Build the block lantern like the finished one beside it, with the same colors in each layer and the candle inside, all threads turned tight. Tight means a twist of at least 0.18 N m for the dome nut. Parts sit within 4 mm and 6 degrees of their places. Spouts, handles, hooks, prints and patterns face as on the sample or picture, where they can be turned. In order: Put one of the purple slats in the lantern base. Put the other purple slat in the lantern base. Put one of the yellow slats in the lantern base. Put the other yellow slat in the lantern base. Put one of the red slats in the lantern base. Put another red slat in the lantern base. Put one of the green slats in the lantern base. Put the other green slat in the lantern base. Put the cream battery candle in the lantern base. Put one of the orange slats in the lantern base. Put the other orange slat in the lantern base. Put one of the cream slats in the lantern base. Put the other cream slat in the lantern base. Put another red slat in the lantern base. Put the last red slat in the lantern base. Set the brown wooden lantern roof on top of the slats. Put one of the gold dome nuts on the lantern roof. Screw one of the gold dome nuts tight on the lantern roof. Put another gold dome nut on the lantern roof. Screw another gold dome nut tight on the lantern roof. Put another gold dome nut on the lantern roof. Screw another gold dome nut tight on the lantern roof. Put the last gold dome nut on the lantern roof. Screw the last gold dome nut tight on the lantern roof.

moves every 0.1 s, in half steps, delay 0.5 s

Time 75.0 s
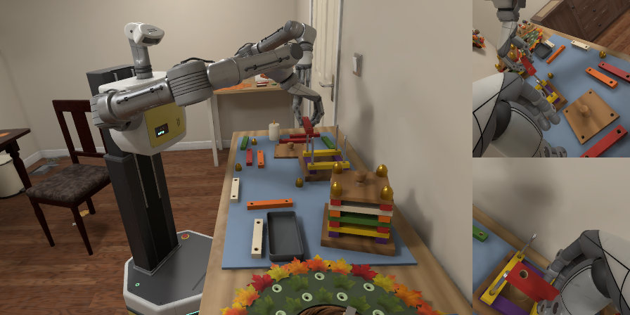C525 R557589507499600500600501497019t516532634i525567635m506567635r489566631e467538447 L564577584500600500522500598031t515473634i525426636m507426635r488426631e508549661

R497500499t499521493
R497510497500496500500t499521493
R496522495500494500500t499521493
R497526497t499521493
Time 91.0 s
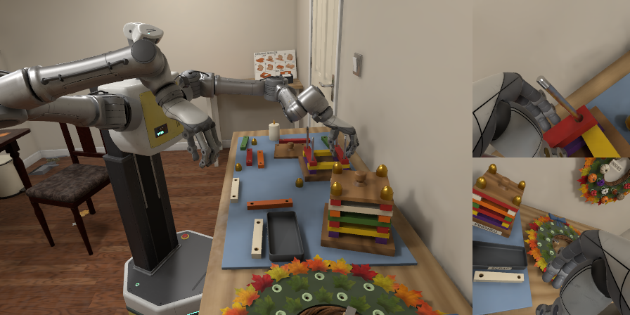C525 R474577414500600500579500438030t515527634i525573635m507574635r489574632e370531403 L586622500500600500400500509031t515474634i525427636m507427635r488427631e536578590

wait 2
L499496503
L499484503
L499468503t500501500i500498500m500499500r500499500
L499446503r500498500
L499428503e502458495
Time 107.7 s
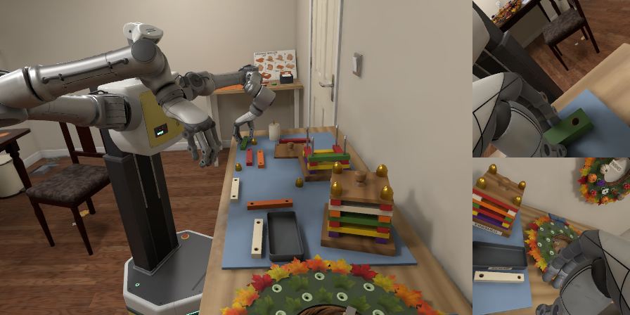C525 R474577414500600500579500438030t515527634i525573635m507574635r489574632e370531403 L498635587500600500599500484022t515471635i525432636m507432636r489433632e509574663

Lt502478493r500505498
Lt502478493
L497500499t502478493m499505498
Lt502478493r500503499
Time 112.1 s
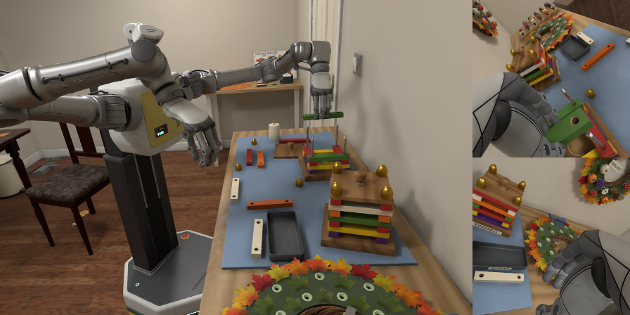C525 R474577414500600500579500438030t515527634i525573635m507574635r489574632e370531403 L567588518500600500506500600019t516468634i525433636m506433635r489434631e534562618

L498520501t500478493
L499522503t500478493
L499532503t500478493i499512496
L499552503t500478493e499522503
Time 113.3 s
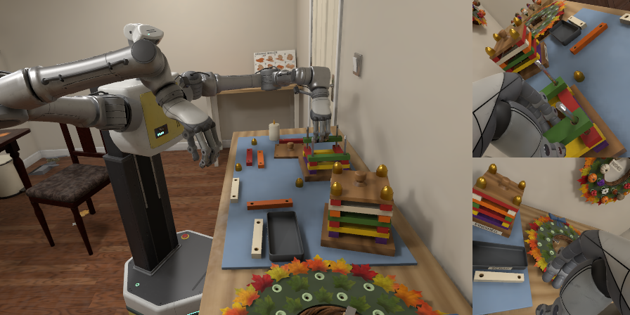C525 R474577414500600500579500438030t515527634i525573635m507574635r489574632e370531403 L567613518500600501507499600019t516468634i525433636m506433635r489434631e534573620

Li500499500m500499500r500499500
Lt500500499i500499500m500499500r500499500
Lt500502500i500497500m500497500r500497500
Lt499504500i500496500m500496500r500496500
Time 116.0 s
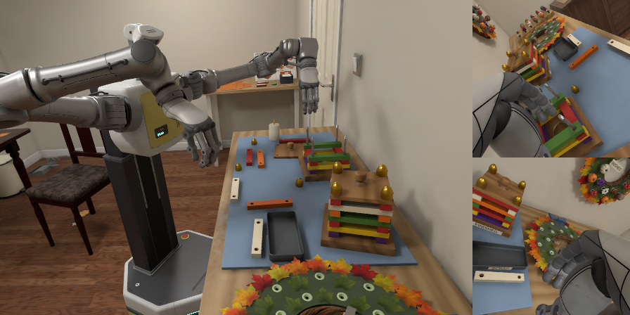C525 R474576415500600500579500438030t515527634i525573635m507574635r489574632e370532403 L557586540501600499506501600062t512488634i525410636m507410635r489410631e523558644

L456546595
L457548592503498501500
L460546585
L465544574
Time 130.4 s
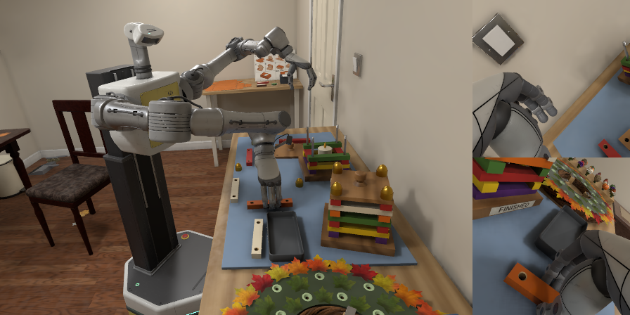C525 R518635449500600500503500400021t515529634i525567635m507567635r489565632e454555424 L564577584500600500405500531061t512487634i525411636m507411636r489411632e496540670

R515434522500480500500t502520493i498488496
R521432535500470500500t502520493
R526438544500464500500t501520493
R529446545500462500500t501520493
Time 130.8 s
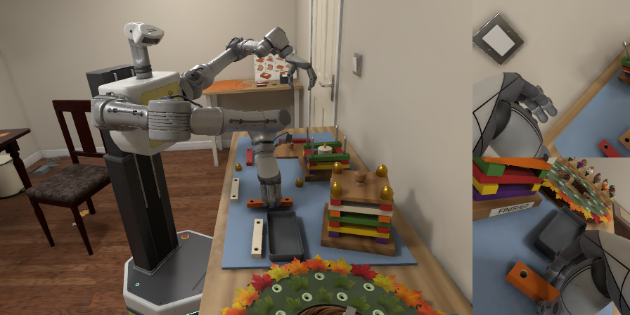C525 R518632450500600500504500400019t516532634i525567635m506567635r488566632e454553424 L564577584500600500405500531061t512487634i525411636m507411636r489411632e495540670

R529452545500462500500t501520494
R529456545502464499500t501520494
R528460543502464499500t501520494
R526464544500462500500t501520493
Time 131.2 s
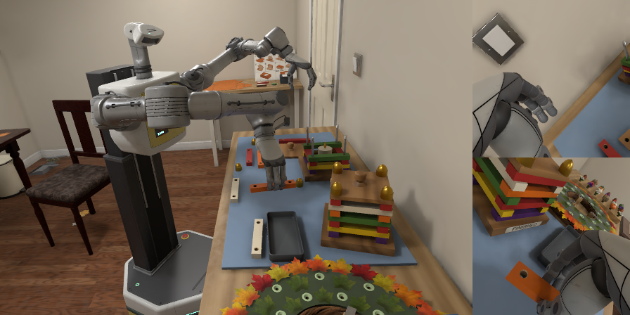C525 R523618457500600500524500403019t516532634i525567635m506567635r488566632e454545426 L564577584500600500405500531061t512487634i525411636m507411636r489411632e495540670

R526464544499462498500t501521493
R526466544501462497500t501521494
R526468542502462499500t501520494
R528468543502462499500t501520494
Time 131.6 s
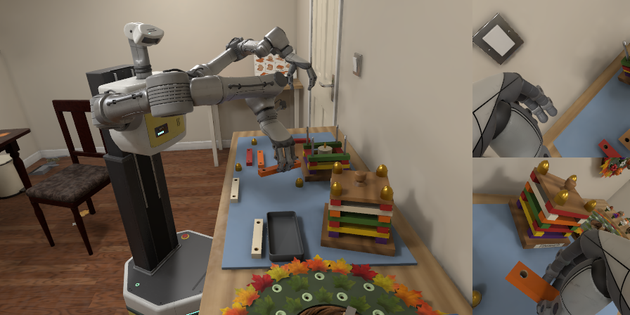C525 R530609467499600500550500413019t516532634i525567635m506567635r488566632e456540430 L564577584500600500405500531061t512487634i525411636m507411636r489411632e496540670

R529468545501462497500t501521493
R527470545501462497500t501521493
R530470547502462499500t500520493
R530470549502462499500t500520493
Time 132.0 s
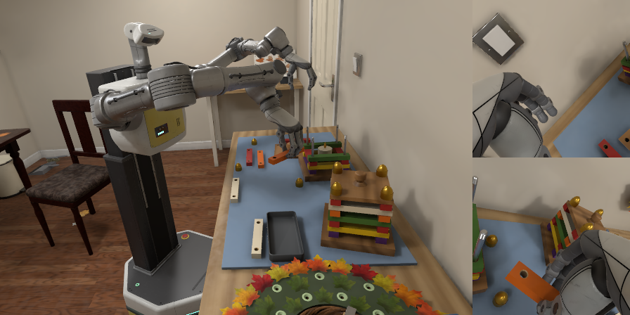C525 R536603475499600499570500429019t516532634i525567635m506567635r488566632e457537432 L564577584500600500405500531061t512487634i525411636m507411636r489411632e496540670

R531472550502464499500t500520494
R534472554502464499500t500520494
R538472557501462497500t500520494
R538474557501466497500t500521493
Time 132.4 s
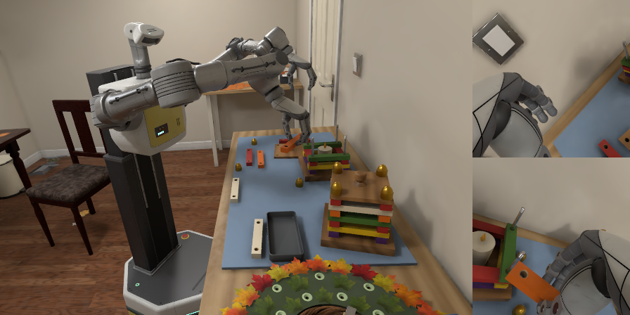C525 R542596485500600500587500451019t516532634i525567635m506567635r488566632e459536435 L564577584500600500405500531061t512487634i525411636m507411636r489411632e496540670

R535482555502470499500t500521493
R526494544502480499500t500521493
R517504528499490498500t500520493
R505504513499496498500t500520493
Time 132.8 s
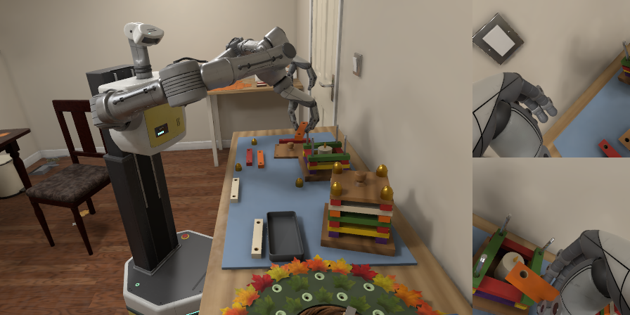C525 R552590498500600500598500481019t515532634i525567635m506567635r488566632e464537441 L564577584500600500405500531061t512487634i525411636m507411636r489411632e496540670

Rt500520493 L495496498
Rt499520494
R497498499502500499500t499520494
R497498499t499520494
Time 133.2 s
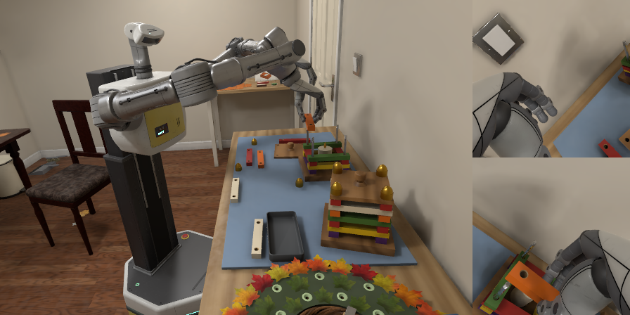C525 R558588507499600500600501496019t516532634i525567635m506567635r488566632e468539447 L564577584500600500405500531061t512487634i525411636m507411636r489411632e496540670

R497500499t499521493
R497508499500496500500t499521493
R497520497500492500500t499521493
R497528497t499520493
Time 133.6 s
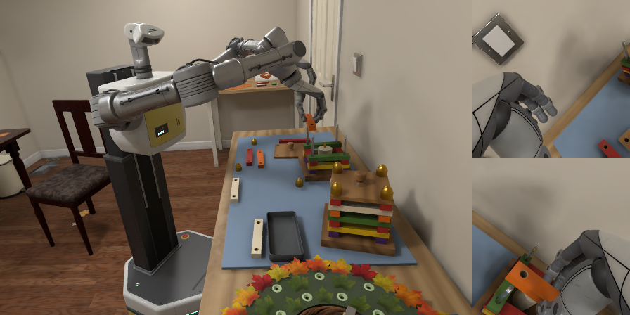C525 R558588508500600500600500498019t516532634i525567635m506567635r488566632e469540449 L564577584500600500405500531061t512487634i525411636m507411636r489411632e496540670

R497528497500498500500t499520493
R497522499t499520493
R498518501t499520494
R496518501t499520494
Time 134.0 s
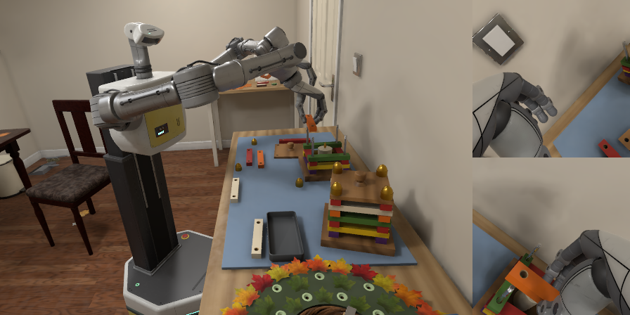C525 R559590508500600500600500500019t516532634i525567635m506567635r488566632e469540448 L564577584500600500405500531061t512487634i525411636m507411636r489411632e496540670

R496522499t498520494
R497538499t498521493
R497554499t498521493
R497556499t498521493
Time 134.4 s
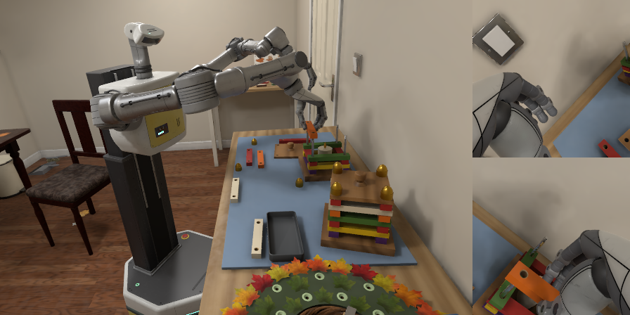C525 R559596508500600500600500502019t516532634i525567635m506567635r488566632e470544447 L564577584500600500405500531061t512487634i525411636m507411636r489411632e496540670

R496550499t498521493i499489496
R496536499t498521493
R497520499t498516496i499492498m500496499r500498499
R497508499t499505499i500497500m500499500r500499500
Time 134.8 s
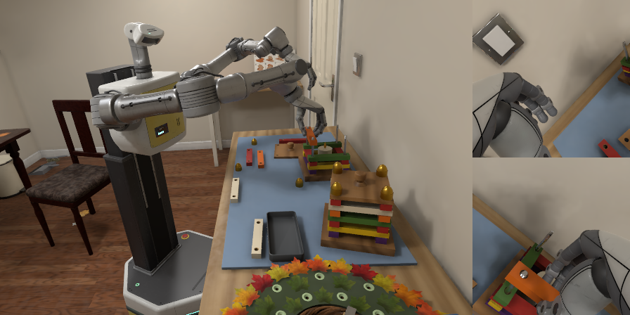C525 R559605508499600500600501502019t515532634i524567635m506566635r488565632e470549447 L564577584500600500405500531061t512487634i525411636m507411636r489411632e496540670

Rt500499500i499500500m500501500r500501500
Ri500501500
Rm500501500r500501500
Rt500500499i500501500m500501500r500502500
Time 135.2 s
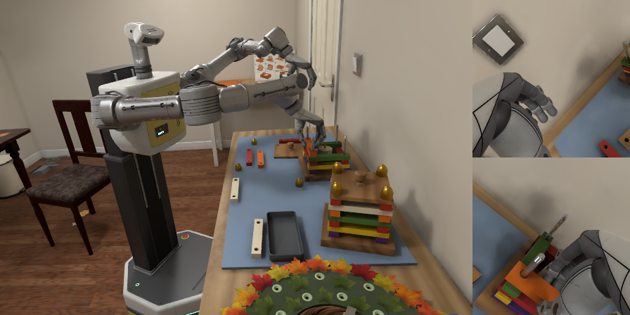C525 R559613508499600500600501502019t515531634i525567635m506566635r488565631e471553447 L564577584500600500405500531061t512487634i525411636m507411636r489411632e496540670

Rt500498500i500503500m500503500r500503500
Rt499497500i500504500m500503500r500503500
Rm500503500r500503500
Rt500499500m500503500r500505500
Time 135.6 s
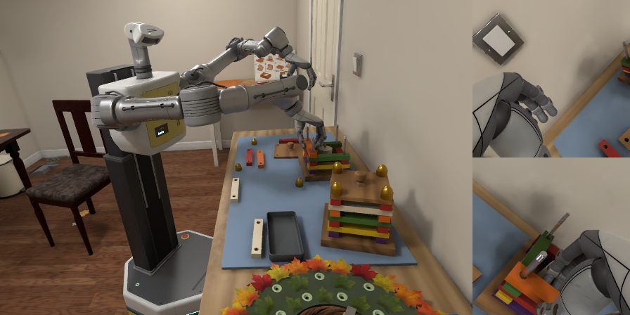C525 R559614508500600500600500502023t515529634i525569636m506568636r488567632e471553447 L564577584500600500405500531061t512487634i525411636m507411636r489411632e496540670

Rt500501501i500501500
hold
Rt500501500
hold
hold
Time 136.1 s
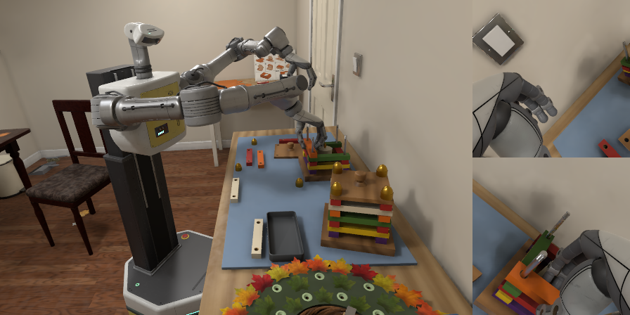C525 R559614508500600500600500502029t515527634i525573636m506572636r488571632e471553447 L564577584500600500405500531061t512487634i525411636m507411636r489411632e496540670

hold
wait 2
R497498497
hold
hold
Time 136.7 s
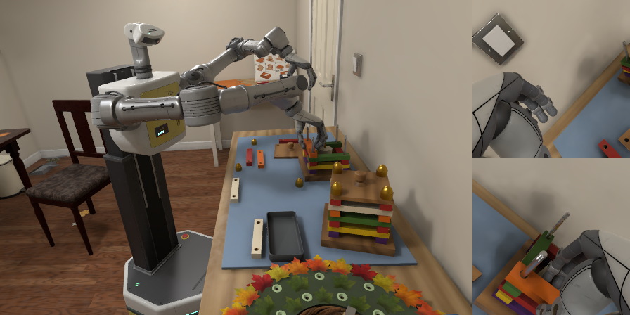C525 R559614508500600500600500502029t515528634i525573636m506573636r488574632e471553447 L564577584500600500405500531061t512487634i525411636m507411636r489411632e496540670

hold
R496484499
R496466499
R497444499
R496426501
R491408505
R482406509
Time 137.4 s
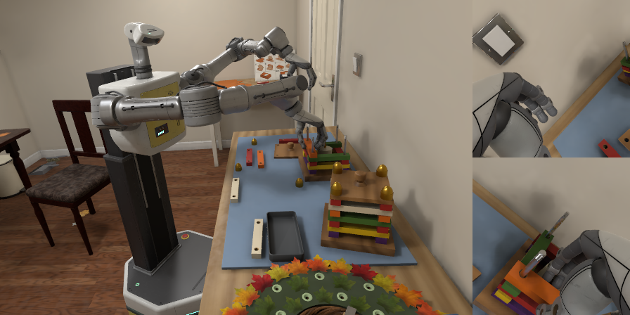C525 R559614508499600500600501502029t515528634i525573636m506573636r488574632e471553446 L564577584500600500405500531061t512487634i525411636m507411636r489411632e496540670

R458430526
R432466542500502500500
R420504550
R420532550500502500500
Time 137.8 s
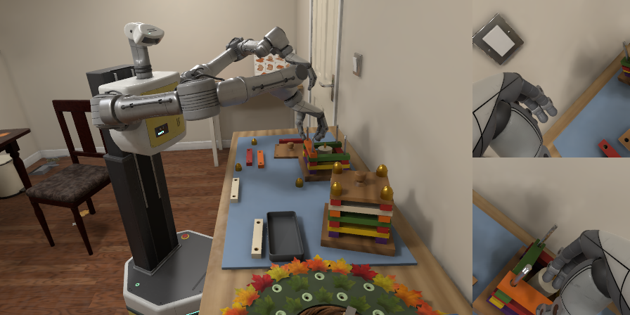C525 R559603508500600500600500502029t515528634i525573636m506573636r488574632e470547447 L564577584500600500405500531061t512487634i525411636m507411636r489411632e496540670

R424552549
R428560547501502502500
R431564544501504502500
R432568542
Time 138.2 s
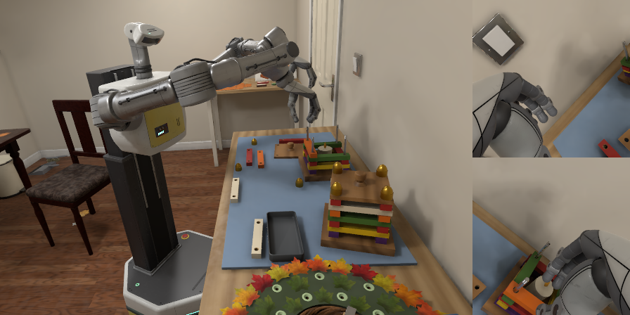C525 R550589513500600500600500501029t515528634i525573636m506573636r488574632e467538447 L564577584500600500405500531061t512487634i525411636m507411636r489411632e496540670

R434570541500502500500
R438572540
R446570534499502503500
R456564526
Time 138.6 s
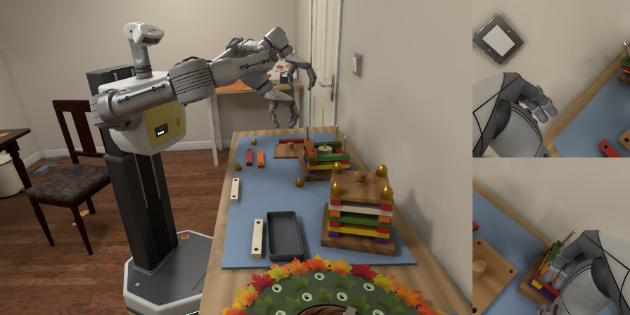C525 R533601525500600500600500499029t515528634i525573636m506573636r488574632e468538448 L564577584500600500405500531061t512487634i525411636m507411636r489411632e496540669

R470548517500502500500
R482532509
R491516503
hold
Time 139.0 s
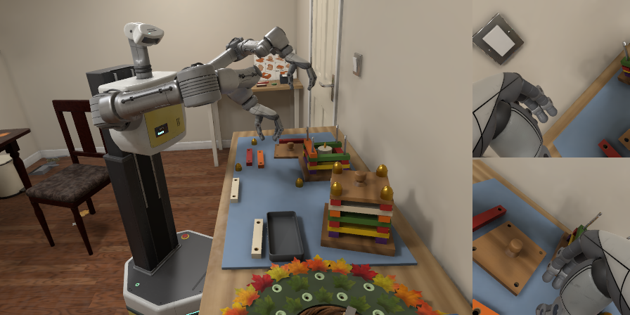C525 R521614533501600500600499497029t515528634i525573636m506573636r488574632e471542452 L564577584500600500405500531061t512487634i525411636m507411636r489411632e496540669

hold
hold
R497508499500498500500e501516497
R497520499500496500500
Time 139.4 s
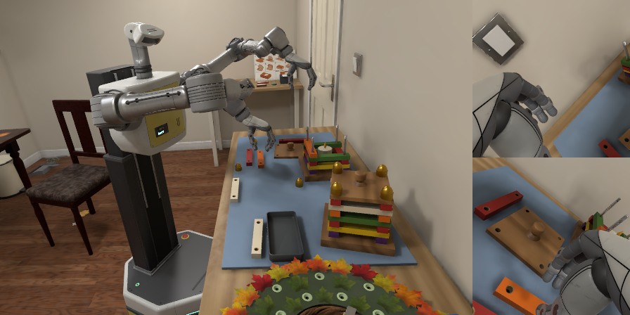C525 R515625537500600500600500496029t515528634i525573636m506573636r488574632e474548456 L564577584500600500405500531061t512487634i525411636m507411636r489411632e496540669

R497526499500496500500
R497526499
R497524499
R496520499t500501500i500497500m500498500r500498500
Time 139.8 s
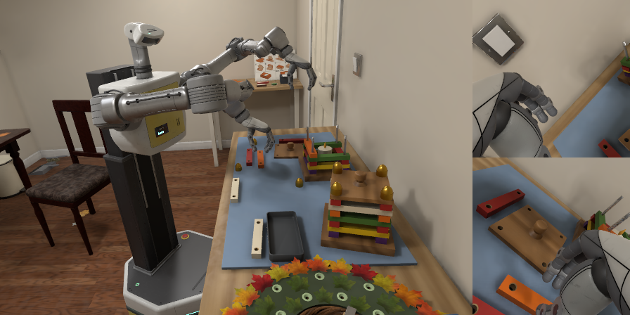C525 R514627537500600500600500497029t515528634i525573636m506573636r488574632e475549456 L564577584500600500405500531061t512487634i525411636m507411636r489411632e496540669

Rt501504500i500494500m500494500r500494500
R496502499i500494500
Rt501504501i500494500m500494500r500494500
R496500499t500499500i500499500m500497500r500494500
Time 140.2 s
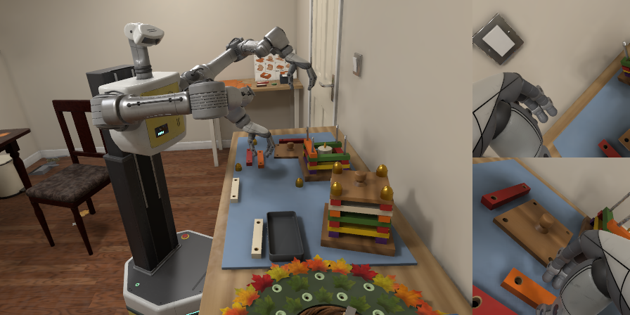C525 R514632537500600500600500498029t515528634i525573636m506573636r488574632e475552456 L564577584500600500405500531061t512487634i525411636m507411636r489411632e496540669

Rt501508498i499495498m500498499r500494500
R496500499500498500500t502517495i499491497m500497498r500497499
Rt502523492i499489496m500495497r500496498
R497498499t502522493
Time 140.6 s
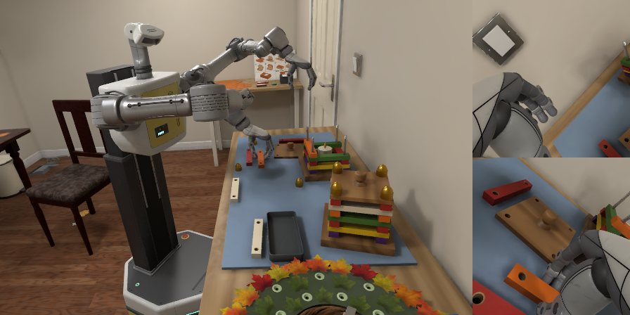C525 R514634537500600500600500498022t515530634i525568636m506568636r488569632e475554456 L564577584500600500405500531061t512487634i525411636m507411636r489411632e496540669

R497496499t502522493i498488496m500494498
R497482499t502522493r501497499
R497466499t502522493
R501444497t502522493
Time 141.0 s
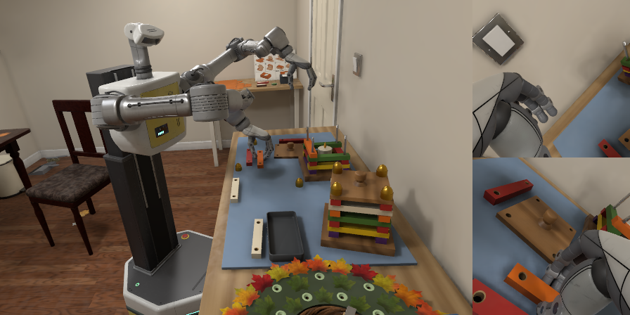C525 R514635537500600500600500499019t515531634i525567635m506567635r488565632e475554456 L564577584500600500405500531061t512487634i525411636m507411636r489411632e496540669

R505422496t502522493
R514408493t502522493
R526402489t502522493
R540404481500502500500t502522493
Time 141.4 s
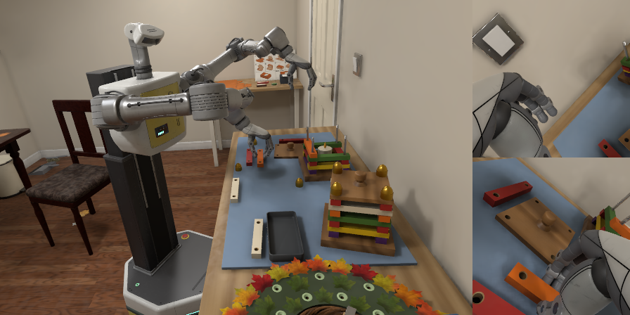C525 R514632537500600500600500499019t515531634i524567635m506566635r489565632e475553456 L564577584500600500405500531061t512487634i525411636m507411636r489411632e496540669

R551410475t502522493
R562420471t502522493
R573432467t502522493
R581446464t502522493i499488496
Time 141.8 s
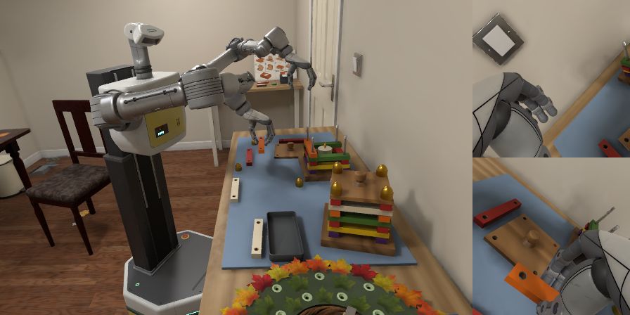C525 R517613536500600500600500499019t515531634i524567635m506566635r489565632e472541454 L564577584500600500405500531061t512487634i525411636m507411636r489411632e496540669

R586456462t502522493
R589466459t502522493
R591474458t502522493
R593482458t502522493
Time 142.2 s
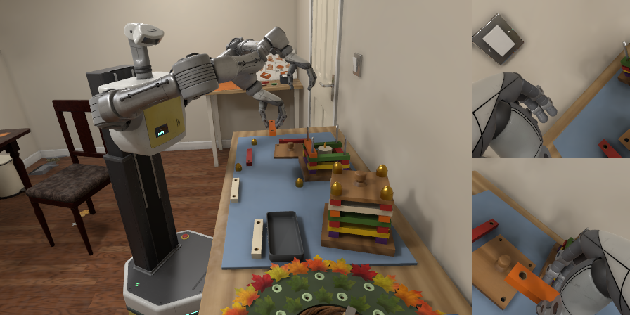C525 R531596530499600500600501498019t515531634i524567635m506566635r489565632e469534452 L564577584500600500405500531061t512487634i525411636m507411636r489411632e496540669

R595488457501502497500t502522493
R595496457t502522493
R594502460t502522493
R586504462t502522493
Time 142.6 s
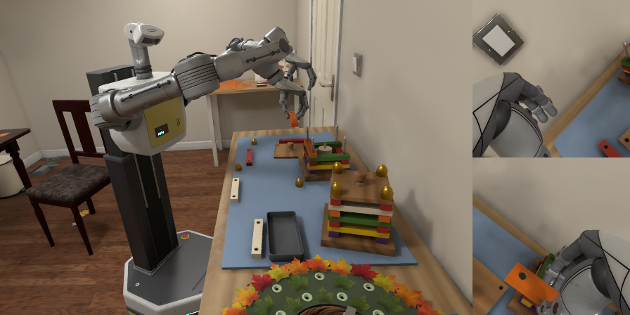C525 R548589523499600500600501499019t515531634i525567635m506566635r489566632e470535453 L564577584500600500405500531061t512487634i525411636m507411636r489411632e496540669

R575506466t502522493
R552508475t502522493
R532506484t502522493
R514502493t502522493r499496499
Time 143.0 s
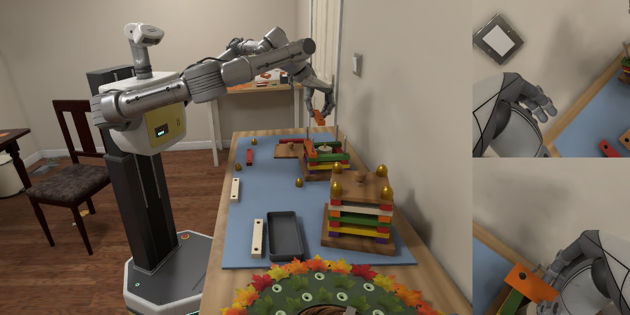C525 R572587513498600501600502498019t515531634i525567635m506566635r489566632e476542463 L564577584500600500405500531061t512487634i525411636m507411636r489411632e496540669

Rt502522493
Rt502522493
Rt502522493
R496498499499500498500t502522493
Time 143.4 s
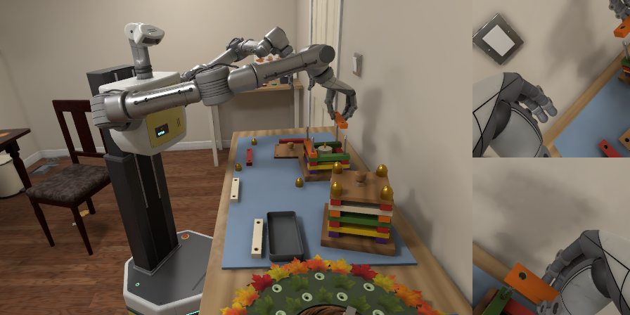C525 R584588507498600501600502498019t515531634i525567635m506566635r489566632e479546473 L564577584500600500405500531061t512487634i525411636m507411636r489411632e496540669

Rt502522493
R494504500t502522493
R493516498500496500500t502522493
R495524498500494500500t501522493
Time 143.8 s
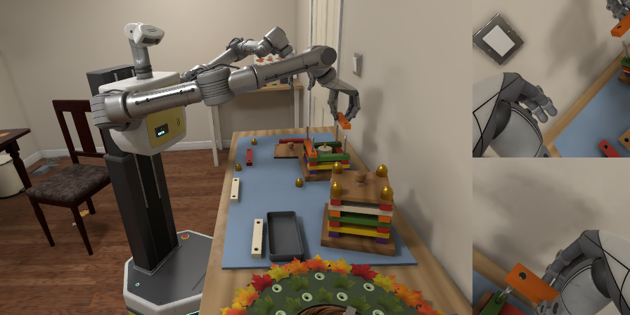C525 R586588507500600500600500498019t515531634i525567635m506566635r488565632e480547476 L564577584500600500405500531061t512487634i525411636m507411636r489411632e496540669

R496528499t501522493r501496498
R496524499t501522493m500495498
R496518499t501522493
R496516499t501522493r500497499
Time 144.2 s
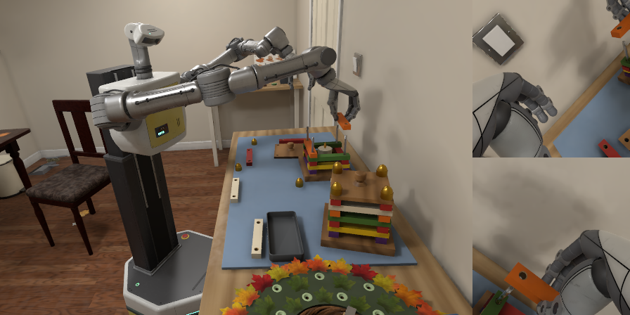C525 R586590507500600500600500499019t515531634i525567635m506566635r488565632e480548475 L564577584500600500405500531061t512487634i525411636m507411636r489411632e496540669

R494518500t501522493
R495530498t501522493
R495548498t501522493
R496556499t501522493
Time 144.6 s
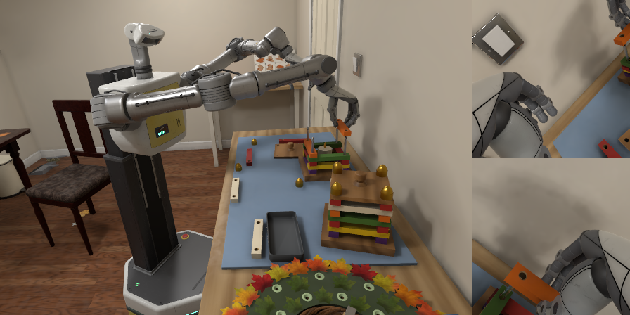C525 R586596507500600500600500500019t515531634i525567635m506566635r489565631e480551474 L564577584500600500405500531061t512487634i525411636m507411636r489411632e496540669

R496552499t501522493
R496540499t501522493
R496526499t501522493
R496512499t501511497i500494498m500497499r500498499
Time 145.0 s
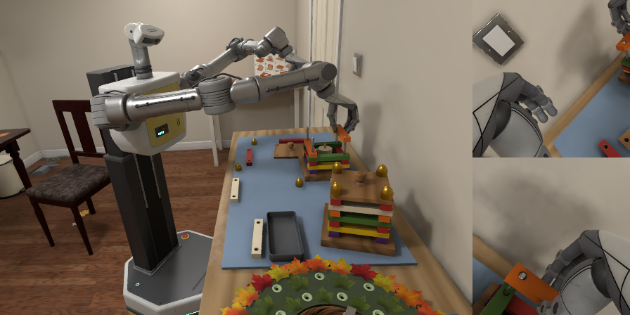C525 R586603507500600500600500500019t515531634i525567635m507566635r489566631e480555473 L564577584500600500405500531061t512487634i525411636m507411636r489411632e496540669

Rt500501500i500499500m500499500r500499500
Rt500499500i500501500m500501500r500501500
R496500499
R496500499t500500499i500501500m500501500r500502500
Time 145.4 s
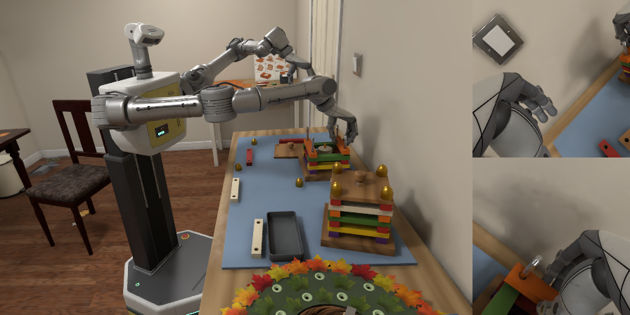C525 R586613507500600500600500500019t515531634i525567635m507566635r489566631e481560472 L564577584500600500405500531061t512487634i525411636m507411636r489411632e496540670

Ri500502500m500502500
Rt499497500i500505500m500504500r500504500
Rt499496500i500504500
Rt500498500i500503500m500504500r500504500
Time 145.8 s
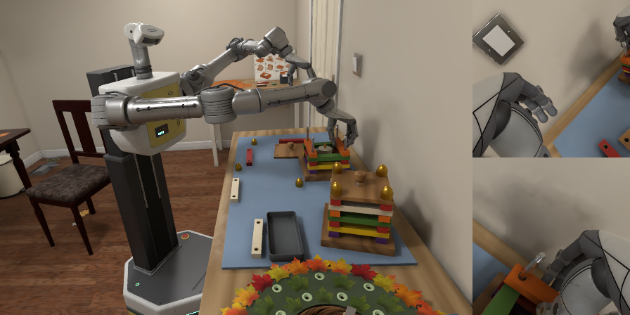C525 R586613507500600500600500500022t515529634i525568636m507567635r489566632e481560472 L564577584500600500405500531061t512487634i525411636m507411636r489411632e496540670

Rt500501500r500504500
hold
hold
R496482499 L489498487t501495500i500503500m500504500r500504500
